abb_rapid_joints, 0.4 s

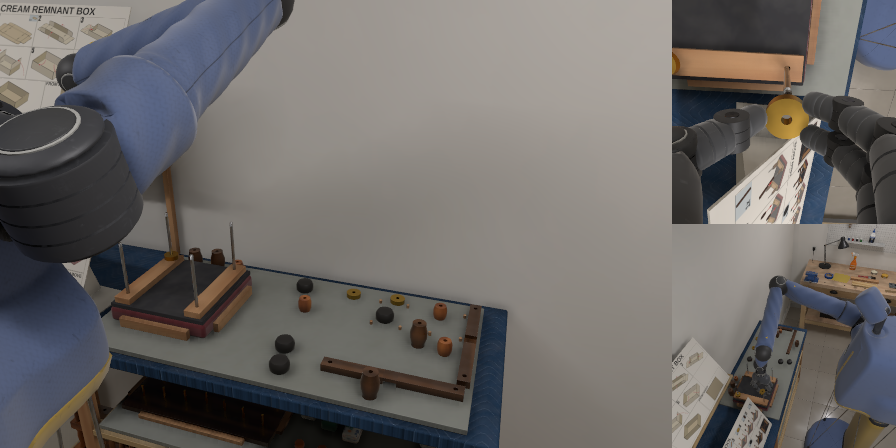R joints 108 2 -110 107 -67 11 15, 607 179 246, 1 0 -100, -100 1 -1, 28, tips 0 -26 176, 15 24 177, -15 25 177. Torso joints 844. Base. Camera -352 -666 801, 87 27 -41, 30 -95 1
MoveAbsJ [108.3,1.9,-109.8,107.4,-66.9,11.2,15.2], vmax, fine, tool0;
g_MoveTo 27.8;
Set_thumb [0.0,-25.6,175.8];
Set_index [15.2,24.2,177.4];
Set_middle [-15.2,25.2,177.3];
Set_torso [844.2];
Set_base [0.0,0.0,0.0];

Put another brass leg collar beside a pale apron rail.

MoveAbsJ [108.4,2.7,-110.0,108.7,-66.9,9.9,15.6], vmax, fine, tool0;
g_MoveTo 13.1;
Set_thumb [0.0,-15.8,172.7];
Set_index [15.2,17.2,175.4];
Set_middle [-15.2,15.9,174.6];
Set_base [0.0,-0.1,0.0];
